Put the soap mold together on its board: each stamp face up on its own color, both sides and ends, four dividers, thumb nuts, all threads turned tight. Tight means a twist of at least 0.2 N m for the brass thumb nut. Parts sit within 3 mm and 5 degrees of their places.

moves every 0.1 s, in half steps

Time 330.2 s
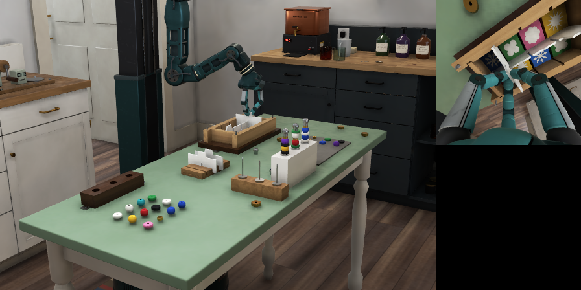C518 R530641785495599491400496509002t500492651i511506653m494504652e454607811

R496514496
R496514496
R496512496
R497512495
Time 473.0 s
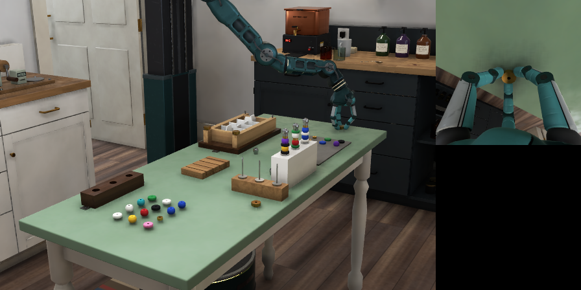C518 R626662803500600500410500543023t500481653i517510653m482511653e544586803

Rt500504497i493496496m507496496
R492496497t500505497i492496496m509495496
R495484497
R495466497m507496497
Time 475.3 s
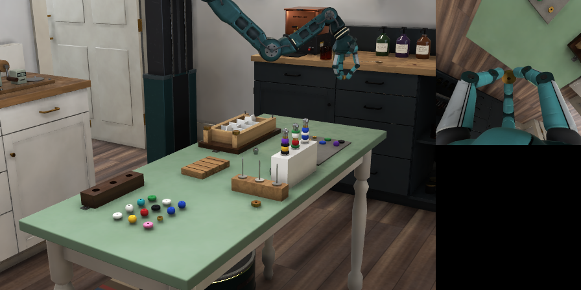C518 R626609803500600500410500543021t500482651i516509652m483510652e549582803

hold
hold
B500500498
B499500493
B497500486
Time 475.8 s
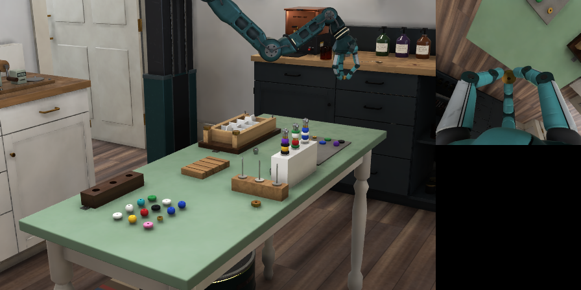C518 R626609801500600500410500544021t500482651i516509652m483510652e549582803

B496500479
R495500494 B494500471
B493500464
B492500458
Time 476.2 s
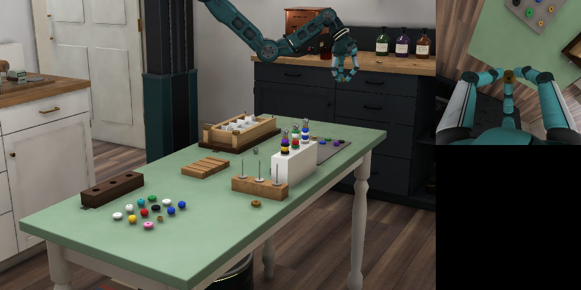C518 R623609790500600500414500551021t500482651i516509652m483510652e546582797

B491500452
B489501446
R497500497 B488501440
R495500496 B488501437
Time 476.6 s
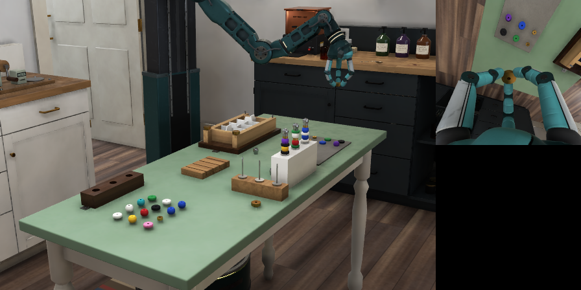C518 R612609765500600500425500566021t500482651i516509652m483510652e539582788

B487501432
B486501428
B485501424
R496500498 B485501422
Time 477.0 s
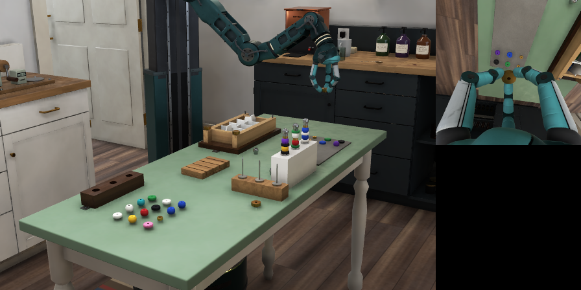C518 R596609743500600500439500579021t500482651i516509652m483510652e528582778

B485501417
B484501415
B484502417
B484502417
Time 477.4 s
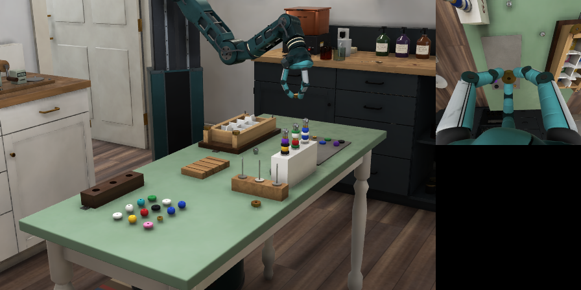C518 R564609715500600500465500594021t500482651i516509652m483510652e513580768

R509506493500500500500 B484502418
B484502420
B484502422
B485502425
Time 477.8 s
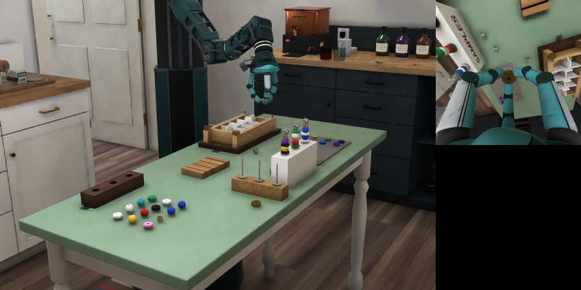C518 R534609701500600499489501599021t500482651i516509652m483510652e497579764

B486502427
B487502430
B487502434
R504502499 B488502440
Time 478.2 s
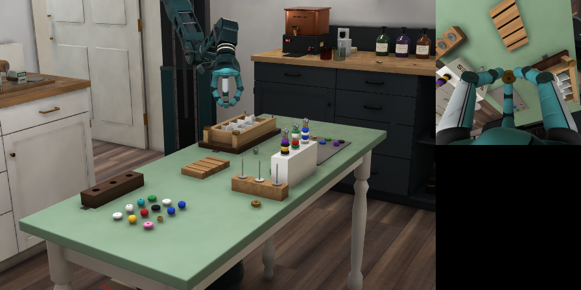C518 R506609693500600500508500600021t500482651i516509652m483510652e482579763

B489502445
B490502450
Ri489494494 B491502455
B493502461
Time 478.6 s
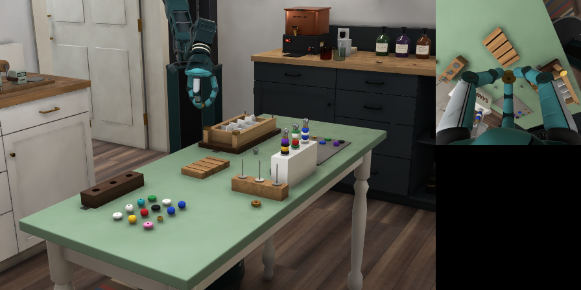C518 R482609693500600500525500597021t500482651i516509652m483510652e471579765

B495501469
R502502496 B497501475
B498501480
B498501486
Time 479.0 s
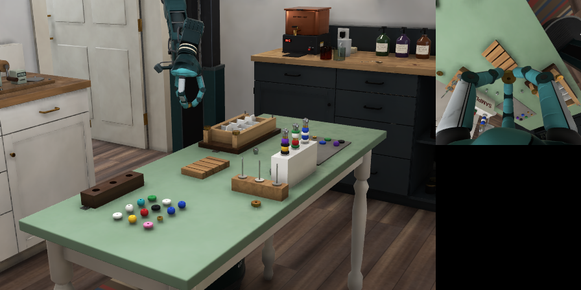C518 R473609693500600500531500595021t500482651i516509652m483510652e465579766

R501504494 B500501494
B506501498
B516501499
B527501495
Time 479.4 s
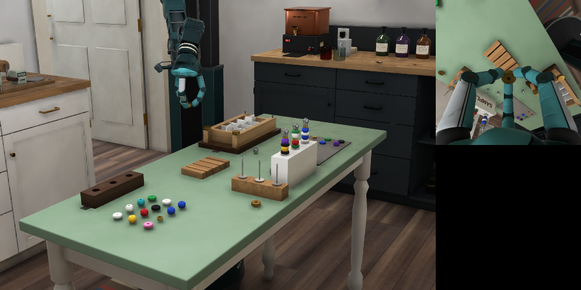C518 R474608690500600499530501595021t500482651i516509652m483510652e465579764

B537501491
B547500492
B554500492
B559499492
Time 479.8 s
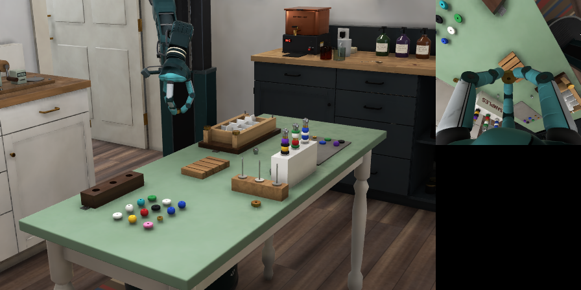C518 R466609673500600499530501595021t500482651i516509652m483510652e457579746

Ri489495495 B564499492
B566498492
B566498495
B565498497
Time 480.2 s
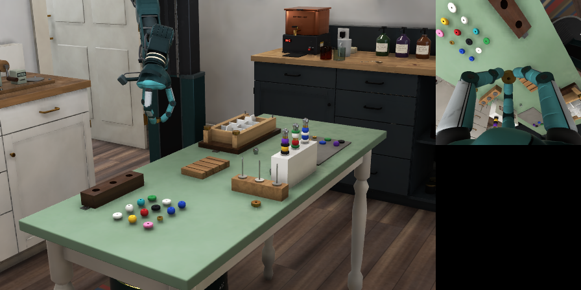C518 R451609644500600500531500595021t500482651i516509652m483510652e444579720

B562498499
B558498501
B551499501
B543499502
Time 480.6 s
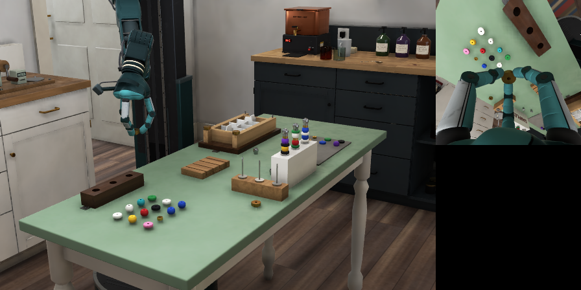C518 R439610620500600500531500595021t500482651i516509652m483510652e433580699

B534499502
R508500505 B524499502
B514499502
B505499503
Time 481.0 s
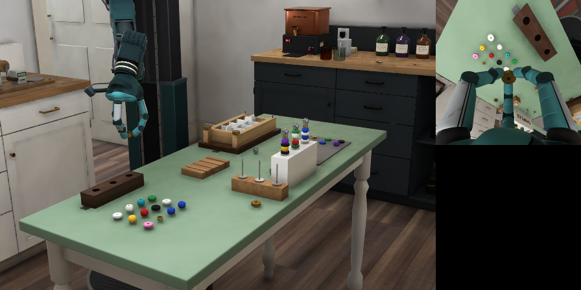C518 R436610612500600500531500595021t500482651i516509652m483510652e428580689

B501499507
B501499514
B504499521
B506499529
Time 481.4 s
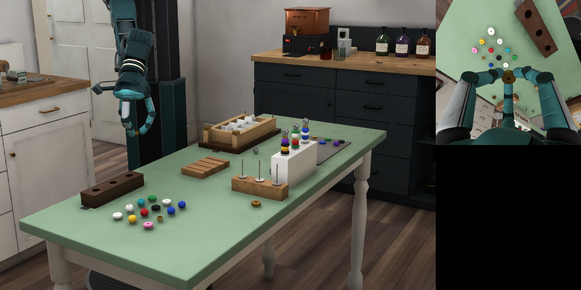C518 R443608614500600499526501596021t500482651i516509652m483510652e431580688

Ri489495495m510494495 B507499536
R500506496 B508499543
Ri489495495 B510499549
R503498505i489495495 B511499556
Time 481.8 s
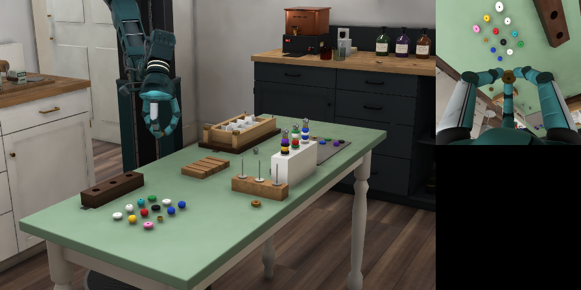C518 R461609613500600500513500599021t500482651i516509652m483510652e439580686

R503500503i489495495 B512499562
Ri489495495 B513500567
Rt500506498i489495495 B514500573
Ri489495495 B515500577
